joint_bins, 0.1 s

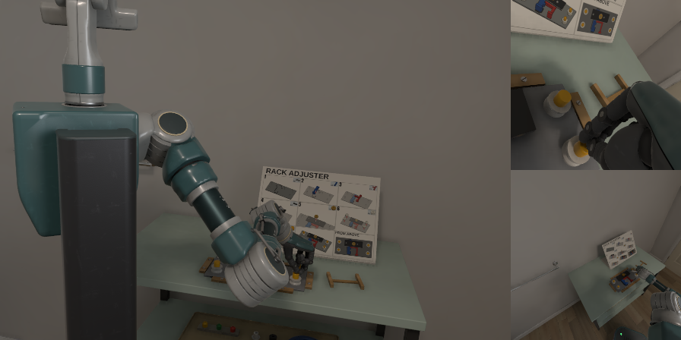R joints -47 16 52 120 7 -71 63, 117 -574 911, 0 -11 -99, 3 -99 11, 0, tips 14 47 121, 25 50 126, 6 55 127, -10 40 64, -22 40 57. Torso joints 815. Base. Camera -828 109 1478, 85 -47 -23, -47 -88 7

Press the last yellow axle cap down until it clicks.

126 130 132 132 132 124 126 0 128 128 128 128 128 128 128 128 128 128 128 128 128 128 128 128 128 128 128
